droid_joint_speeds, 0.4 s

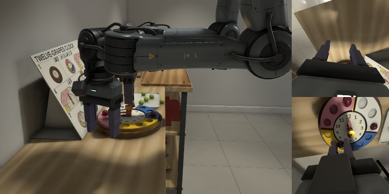R joints -1 2 -41 98 4 -96 22, 336 -4 111, 0 -1 -100, 26 -97 1, 22. L joints -20 -10 15 117 -39 -97 -78, 300 250 122, 0 0 -100, 99 -16 0, 59. Torso joints 669. Base. Camera 14 746 403, 31 -89 -33, -94 -33 0

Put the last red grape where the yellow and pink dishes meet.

[0.14, -0.16, -0.20, -0.50, 0.05, 0.29, 0.16, 0.79, 0.00, 0.00, 0.00, 0.00, 0.00, 0.00, 0.00, 0.37, 0.000, 0.000, 0.000, 0.000]
